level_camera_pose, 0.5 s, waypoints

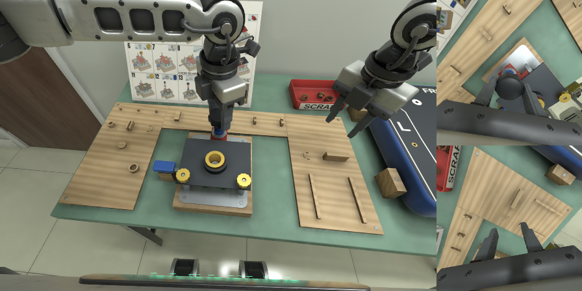R 277 322 284, 0 100 0, 59 0 -81, 45. L 3 328 311, 0 100 0, 47 0 -88, 49. Base. Head 2 55. Camera 466, 0 82 57, 100 0 0
R569581321500600500559500419045 L501582328500600500547500412049 B500500500 E500500

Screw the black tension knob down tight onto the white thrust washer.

L501582328500600500546500411063 E501500
